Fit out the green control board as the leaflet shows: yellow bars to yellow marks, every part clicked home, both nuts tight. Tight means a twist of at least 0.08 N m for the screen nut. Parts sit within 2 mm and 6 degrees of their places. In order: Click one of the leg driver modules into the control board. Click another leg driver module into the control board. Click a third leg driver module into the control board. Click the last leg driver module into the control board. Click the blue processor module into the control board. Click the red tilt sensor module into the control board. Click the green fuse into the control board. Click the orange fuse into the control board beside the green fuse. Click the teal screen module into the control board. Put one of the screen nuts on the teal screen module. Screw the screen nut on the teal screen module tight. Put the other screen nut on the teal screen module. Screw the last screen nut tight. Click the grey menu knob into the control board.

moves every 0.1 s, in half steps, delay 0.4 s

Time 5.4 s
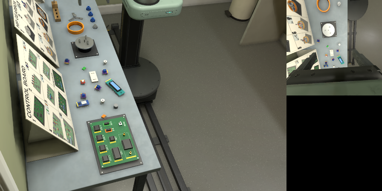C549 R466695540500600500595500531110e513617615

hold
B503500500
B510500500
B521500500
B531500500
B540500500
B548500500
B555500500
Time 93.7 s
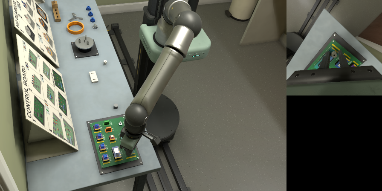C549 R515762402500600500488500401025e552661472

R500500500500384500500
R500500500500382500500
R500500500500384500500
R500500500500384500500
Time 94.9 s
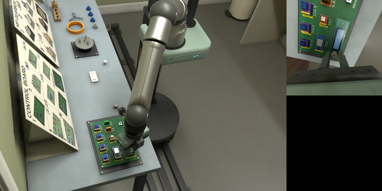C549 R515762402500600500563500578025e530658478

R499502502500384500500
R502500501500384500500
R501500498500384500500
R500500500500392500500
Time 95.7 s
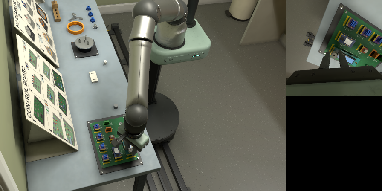C549 R515762401500600501411500545025e516663482

R500500500500502500486
hold
hold
hold
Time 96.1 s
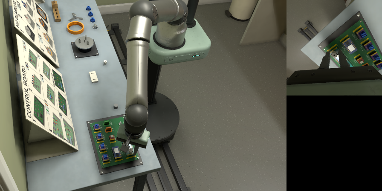C549 R515762402500600500404500527025e516663483

R500500500500508500500
R500500500500550500494
R500500500500594500500
R500500500502612501500
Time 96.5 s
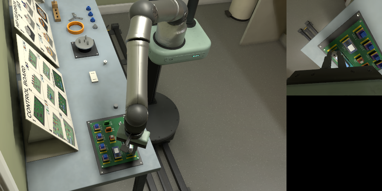C549 R515762402500600500404500527016e516663482

R500500500502616501500
R500500500500616500500
R500500500500616500500
R500500500502616501500
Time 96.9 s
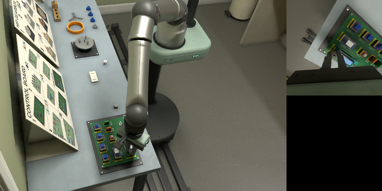C549 R515762402500600500428500569016e520661481

R500500500502616501500
R500500500500616500500
R499500502500616500500
R499500502502616501500
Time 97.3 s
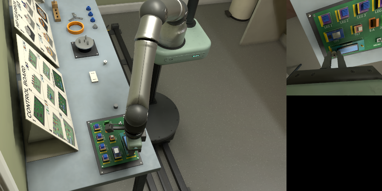C549 R515762401500600500508500600016e527659479

R499500502502616501500
R499500502500616500500
R500500500500616500500
R500500500502616501500
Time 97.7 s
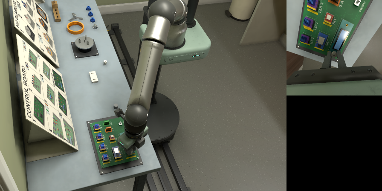C549 R515762401500600500583500555016e535658477

R500500500500616500500
R499500502500616500500
R499500502500616500500
R500498500500616500500
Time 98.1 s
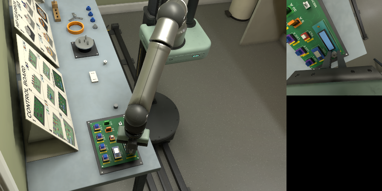C549 R515762401500600500595500470016e542658475

R500498500500616500500
R500498500500616500500
R500498500500616500500
R500498500500618500500
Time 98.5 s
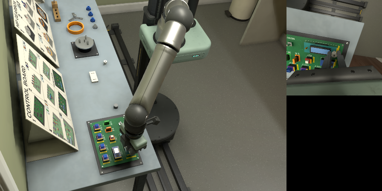C549 R515762401500600500536500407016e549660473

R500498500500616500500
R500498500500616500500
R500498500500616500500
R500498500500616500500
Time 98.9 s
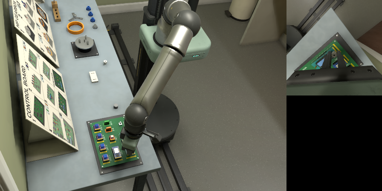C549 R515762401500600500440500420016e556663471

R500498500500608500500
R500498500500566500500
R500498500500524500500
hold
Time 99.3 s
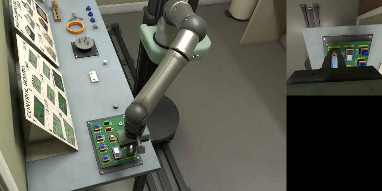C549 R515762402500600500401500486016e562666469

hold
hold
hold
hold
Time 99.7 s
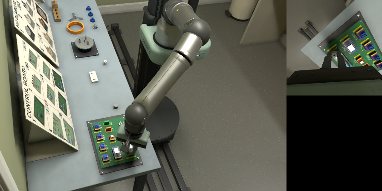C549 R515762402500600500404500527016e564668469

R499496502
hold
hold
R499496502500500500515
R499496502500500500509
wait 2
R501502498502472501500
R500502500500424500500
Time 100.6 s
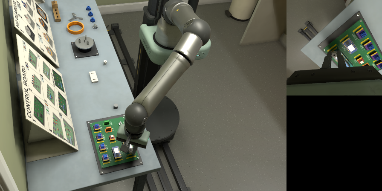C549 R515762402500600500404500527025e564667469

R500500500500394500500e481486505
R500498500500386500500
R501500498500384500500
R500500500500384500500
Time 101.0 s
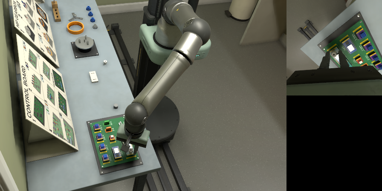C549 R515762402500600500401500510025e562666469

R501500503500384500500
R500500500501384498500
R498498499501384498500
R500500500500384500500
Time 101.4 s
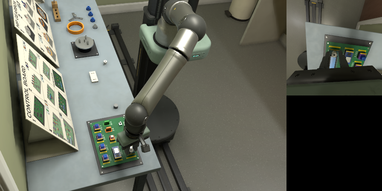C549 R515762401500600500429500430025e557663471

R502500501500382500500
R500500500500384500500
R498500499500384500500
R500500500500384500500
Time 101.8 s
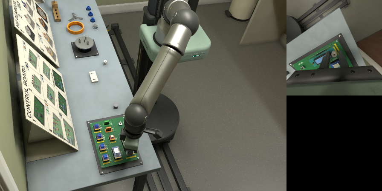C549 R515762402500600500510500401025e550660473

R500500500500384500500
R500500500501384498500
R500500500501384498500
R500500500500384500500
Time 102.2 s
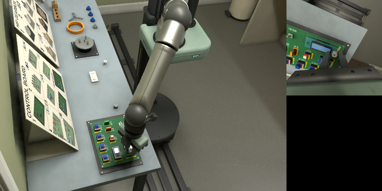C549 R515762402500600500584500446025e542658475

R502500501500384500500
R500500500500384500500
R500500500498384499500
R500500500498384499500
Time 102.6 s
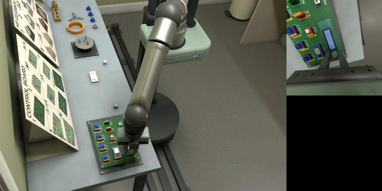C549 R515762402500600500595500532025e535658477

R500500500500384500500
R500500500500384500500
R500500500500384500500
R499502502500384500500
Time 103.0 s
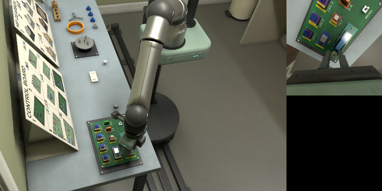C549 R515762402500600500534500594025e528658479

R500500500500382500500
R500500500500384500500
R500500500500410500500
R500500500500458500500
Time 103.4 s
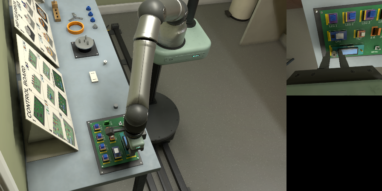C549 R515762402500600500448500585025e521661481

hold
hold
hold
hold
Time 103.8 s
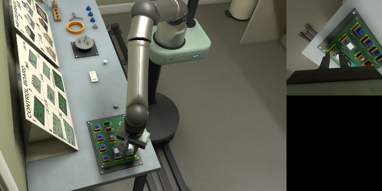C549 R515762402500600500404500528025e516663482

hold
R500502500
hold
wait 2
R500500500500500500485
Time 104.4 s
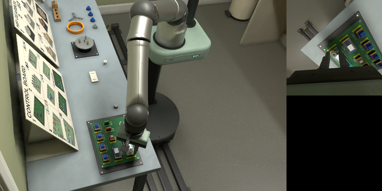C549 R515762402500600500404500527025e516663482

hold
hold
hold
R497500501500526500500
R497500501500574500500
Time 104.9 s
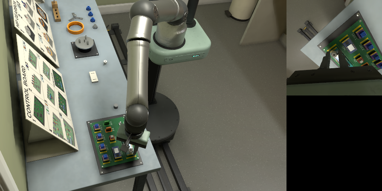C549 R515762402500600500404500527016e516663482

R499500502500606500500
R499500502500616500500
R497500501500618500500
R497500501500618500500
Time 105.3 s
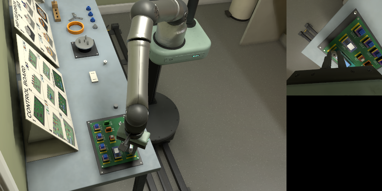C549 R515762402500600500414500551016e518662482

R497500501502618501500
R497500501502618501500
R497500501502618501500
R497500501502618501500
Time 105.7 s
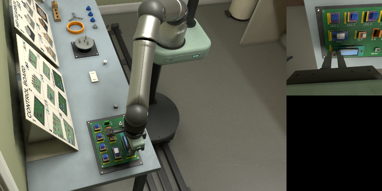C549 R515762401500600500485500599016e525659480

R499500502502618501500
R499500502502616501500
R499500502502616501500
R499500502502616501500
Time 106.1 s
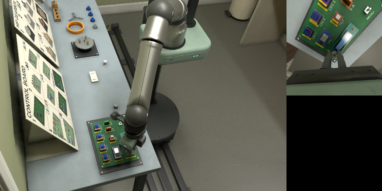C549 R515762401501600500569500573016e532658478

R499500502502616501500
R499500502500616500500
R499500502500616500500
R499500502502616501500
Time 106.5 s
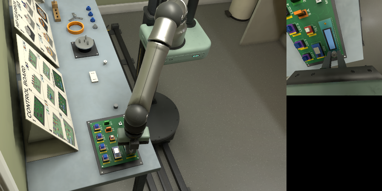C549 R515762401500600500598500480016e539658476

R499500502502616501500
R499500502500616500500
R499500502500616500500
R499500502500616500500
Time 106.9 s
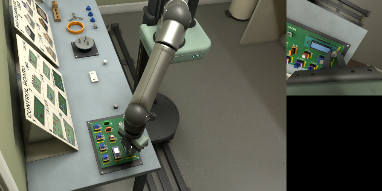C549 R515762401500600500555500417016e547659474

R499500502502616501500
R499500502502616501500
R499500502500616500500
R499500502500616500500
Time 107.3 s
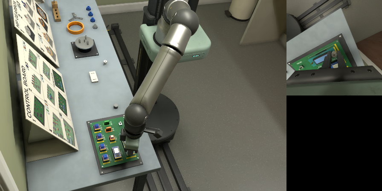C549 R515762402500600500470500405016e554661472

R499500502502618501500
R499500502502618501500
R500500500500588500500
R497498501500540500500
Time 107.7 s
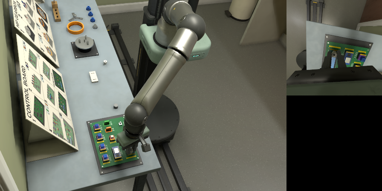C549 R515762402500600500407500464016e560665470

R497498501502510501500
hold
hold
R497498501500500500514
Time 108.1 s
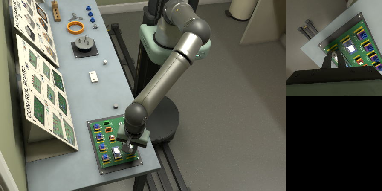C549 R515762402501600500403501526016e564668469

R497498501500500500509
R500500500500498500500
hold
R502502501500472500500
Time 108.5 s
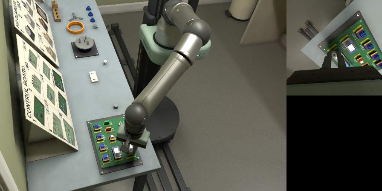C549 R515762402500600500404500527027e564668469

R500500500500426500500
R500500500500394500500
R500500500500384500500
R500500500500384500500e480486507
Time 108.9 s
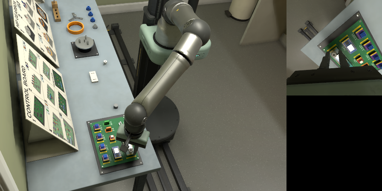C549 R515762402500600500402500518025e563667469

R500498500498384499500
R502500501500384500500
R497500501500384500500
R501500498500384500500
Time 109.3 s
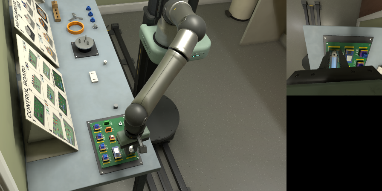C549 R515762402500600500421500438025e558664470

R500500500500382500500
R500500500500382500500
R500498500500384500500
R500500500500384500500
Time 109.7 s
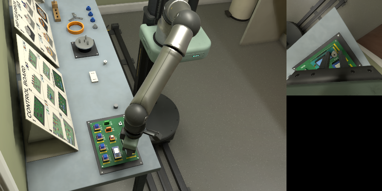C549 R515762402500600500499500400025e552661472

R500500500501384498500
R500500500501384498500
R500500500500384500500
R500500500500384500500
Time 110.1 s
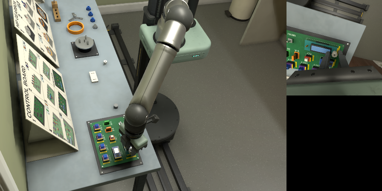C549 R515762402500600500585500447025e545658475

R500500500500386500500
R500500500500384500500
R500500500500384500500
R500500500500384500500
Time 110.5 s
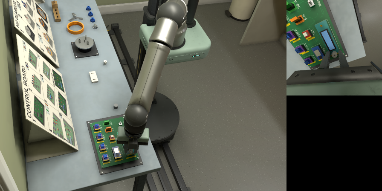C549 R515762402500600500598500522025e537658476

R500500500500384500500
R500500500500384500500
R500500500498384499500
R500500500501384498500
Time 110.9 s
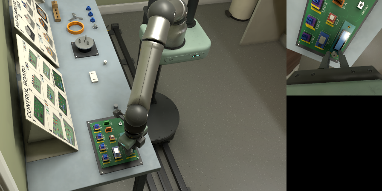C549 R515762402500600500544500590025e530658478

R500500500500384500500
R500502500500384500500
R499500502500384500500
R500500500500410500500
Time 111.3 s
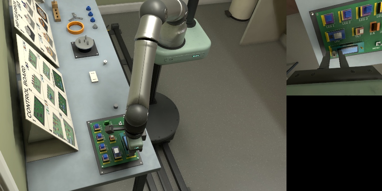C549 R515762402500600501448500585025e523660480

R500500500500458500500
hold
hold
hold
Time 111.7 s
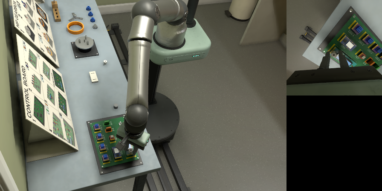C549 R515762402500600500405500531025e517662482

R500500500498500499485
hold
hold
hold
R499500502502526501500
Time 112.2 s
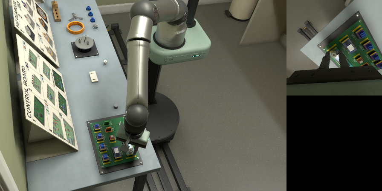C549 R515762402500600500404500527017e516662482

R499500502502572501500
R499500502500602500500
R499500502500612500500
R499500502500614500500
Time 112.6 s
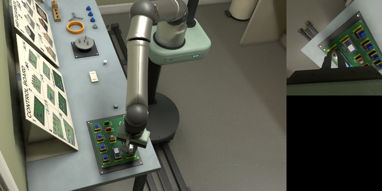C549 R515762402500600500406500534016e517662482

R499500502502612501500
R499500502502612501500
R499500502500612500500
R499500502500612500500
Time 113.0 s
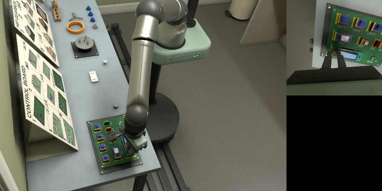C549 R515762402500600499461501592016e523660481

R499500502503612499500
R499500502503612499500
R499500502502612501500
R499500502502610501500
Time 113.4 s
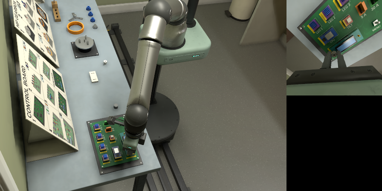C549 R515762401500600499544501590016e530658479

R499500502502612501500
R499500502502612501500
R499500502500612500500
R499500502500612500500
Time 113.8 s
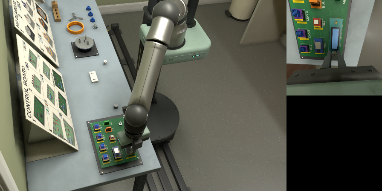C549 R515762401500600500597500525016e537658477

R499500502502610501500
R499500502502610501500
R499498502500612500500
R499498502500612500500
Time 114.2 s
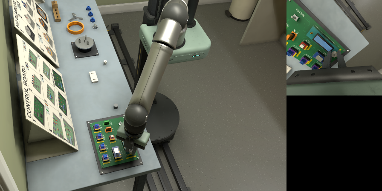C549 R515762401500600500582500443016e544658475

R499498502500612500500
R499498502502612501500
R499498502502612501500
R499498502500610500500
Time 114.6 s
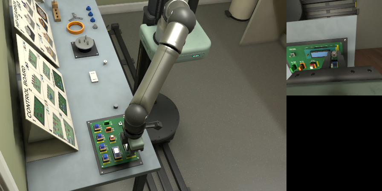C549 R515762401500600500510500401016e551660473

R499498502500610500500
R499498502502612501500
R499498502502612501500
R499498502502612501500
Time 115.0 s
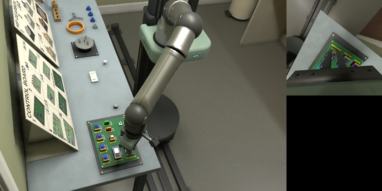C549 R515762402500600500431500427016e557663471

R499498502502612501500
R499498502500586500500
R498500499500540500500
hold
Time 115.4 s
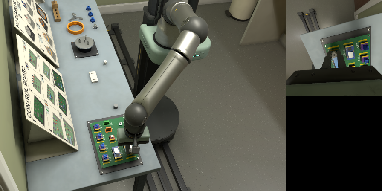C549 R515762402500600500400500505016e563667469

R498500499499502502493
hold
hold
hold
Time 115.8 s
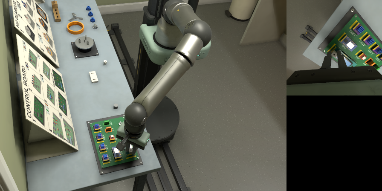C549 R515762402501600500409501543017e565669468

R498500499502498501514
R498500499502498501509
hold
hold
